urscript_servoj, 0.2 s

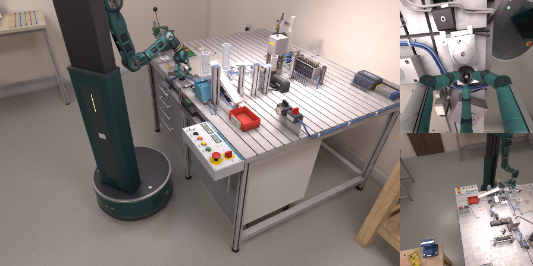R joints 26 5 110 -28 -86 -138, 384 -208 47, 0 0 -100, -28 96 0, 29, tips 0 -23 152, 19 11 153, -20 11 153. Torso joints 681. Base. Camera -1108 -1016 887, 72 33 -61, 41 -91 -1
servoj([0.4574, 0.0909, 1.9192, -0.4953, -1.5060, -2.4115])
rq_move(205)
set_thumb([0.000, -0.023, 0.152])
set_index([0.019, 0.011, 0.153])
set_middle([-0.020, 0.011, 0.153])
set_torso([0.681])
set_base([0.000, 0.000, 0.0000])

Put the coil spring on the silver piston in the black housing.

servoj([0.4575, 0.0878, 1.9113, -0.4955, -1.4959, -2.4062])
set_thumb([0.000, -0.024, 0.152])
set_index([0.020, 0.011, 0.153])
set_middle([-0.020, 0.012, 0.153])
set_torso([0.703])
set_base([0.000, 0.000, 0.0002])
